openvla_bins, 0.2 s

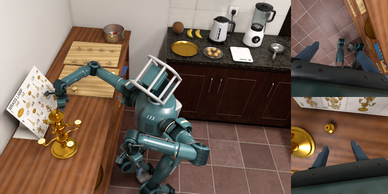R -535 85 1751, -13 74 66, -24 -67 70, 62. L -69 329 1318, -4 73 68, -63 -55 55, 110. Base. Camera 1407, 4 -73 -68

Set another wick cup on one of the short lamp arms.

115 148 129 123 61 88 144 128 128 128 128 128 128 255 128 128 128
